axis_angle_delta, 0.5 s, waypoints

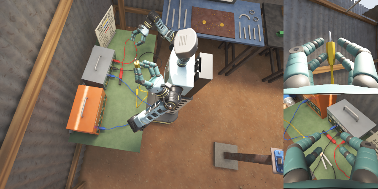R 387 -205 1156, 51 61 -60, 77 -64 0, 40, tips 19 -28 131, 19 28 131, -19 28 131, -19 -28 131. L 298 243 1614, 73 -38 56, -46 -89 0, 27, tips 19 21 131, 19 -21 131, -19 -14 129, -19 17 131. Base. Camera 278 550 2204, 0 -31 -95, -99 -14 5

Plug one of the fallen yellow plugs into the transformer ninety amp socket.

right position: 0.0 0.0 0.0; gripper: 4.0; thumb: 0.0 0.0 0.0; index: 0.0 0.0 0.0; middle: 0.0 0.0 0.0; ring: 0.0 0.0 0.0
left position: 0.8 8.0 -4.5; rotation: 0.36 0.86 0.36 5.5; thumb: 0.0 0.0 0.0; index: 0.0 0.0 0.0; middle: 0.0 2.2 -1.1; ring: 0.0 -2.3 -1.1
base: 0.0 0.0 0.0
